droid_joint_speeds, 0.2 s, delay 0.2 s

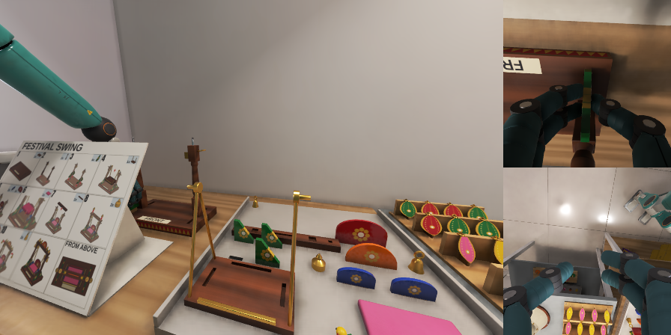R joints 5 146 -4 104 -35 70 55, 363 -407 327, 1 1 -100, -65 76 0, 29, tips 0 -24 145, 12 23 146, -12 23 147. L joints 66 116 -108 85 -52 36 84, 248 718 66, 19 9 -98, -50 87 -2, 2, tips 0 10 145, 12 -10 146, -12 -10 146. Torso joints 476. Base. Head 46 11. Camera 173 67 284, 68 70 -20, 72 -70 0

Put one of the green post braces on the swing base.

[-0.01, 0.00, 0.01, -0.01, 0.00, 0.00, 0.00, 0.76, 0.000, 0.000, 0.000, 0.000, 0.000, 0.000, 0.000, 0.000, 0.000, -0.02, -0.10, -0.02, -0.14, 0.09, 0.07, -0.08, 1.00, 0.000, 0.000, 0.000, 0.000, 0.000, 0.000, 0.000, 0.000, 0.000, 0.000, 0.000, 0.000, 0.00, 0.00, 0.00]
